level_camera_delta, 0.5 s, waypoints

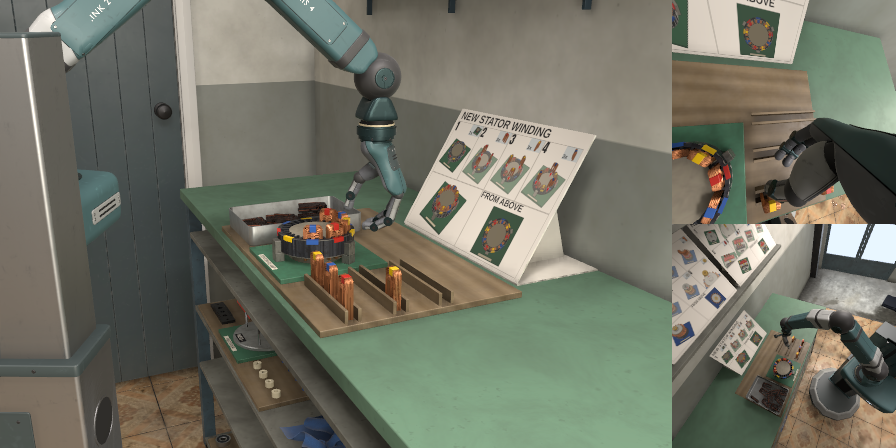R 40 318 1110, -55 80 24, 73 60 -32, 30, tips 15 25 124, 24 69 126, 6 70 125. Base. Camera 462, 0 29 96, 100 1 0

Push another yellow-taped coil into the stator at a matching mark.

R540501423500429500499t500500500i500500500m500500500 B500500500
